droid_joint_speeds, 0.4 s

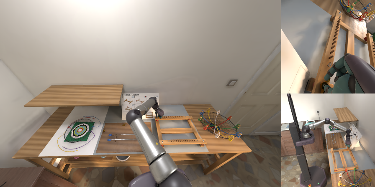R joints -18 86 -63 60 43 64 85, 638 -170 80, 6 15 -99, -36 -92 -17, 0, tips 8 36 122, 17 59 124, 7 44 70, -10 41 63, -21 39 57. Torso joints 849. Base. Camera 29 138 889, 78 -15 -60, -19 -98 0

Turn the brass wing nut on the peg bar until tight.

[-0.09, -0.16, 0.06, 0.25, -0.04, -0.31, -0.52, 0.91, 0.000, -0.003, 0.000, 0.000, 0.000, 0.000, 0.000, 0.000, 0.004, 0.000, 0.000, 0.004, -0.002, 0.001, 0.003, 0.000, 0.000, 0.000, 0.000]
